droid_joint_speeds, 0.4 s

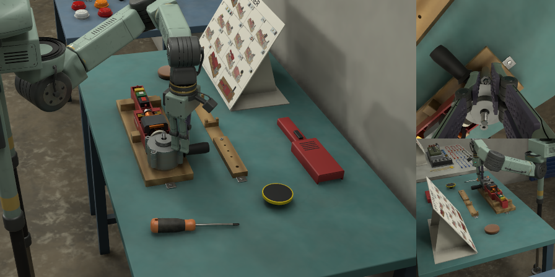R joints -27 110 74 119 64 93 -53, 532 -240 103, 0 0 -100, -69 -72 0, 15. Torso joints 618. Base. Camera 178 -1494 974, 26 79 -55, 95 -30 3

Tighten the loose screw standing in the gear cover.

[-0.03, -0.03, -0.02, 0.02, 0.01, 0.02, -2.05, 0.87, 0.001, 0.000, 0.000, 0.000]
